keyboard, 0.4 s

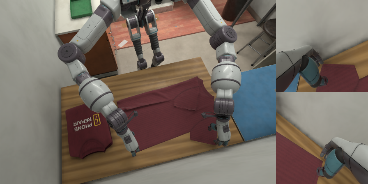R -73 911 62, 2 100 1, 37 0 -93, 43, tips 21 27 153, 30 90 154, 5 91 154. L 423 931 108, 0 100 1, -36 -1 93, 52, tips 21 -22 153, 29 -94 154, 6 -94 154. Base. Camera 1801, -4 92 40, 100 5 0

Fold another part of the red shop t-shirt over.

R> d5 f35 s16 e1 x1 thumb 0 -1 0 index 0 -1 0 middle 0 -2 -1 L> a2 f27 s7 e1
